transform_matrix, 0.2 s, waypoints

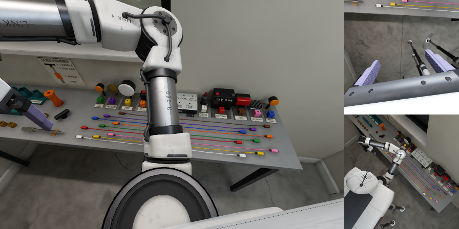R 466 303 1182, 0 0 -100, 0 -100 0, 110. Base. Head -9 53. Camera 244 -12 1452, 60 -10 -79, -16 -99 0
matrix: 1.000 0.000 0.000 0.466 0.000 -1.000 0.000 0.303 0.000 0.000 -1.000 1.182; gripper: 0.110
base: 0.000 0.000 0.000
head: -0.164 0.917

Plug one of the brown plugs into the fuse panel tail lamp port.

matrix: 1.000 0.000 0.000 0.466 0.000 -1.000 0.000 0.303 0.000 0.000 -1.000 1.183
base: 0.000 0.002 -0.009
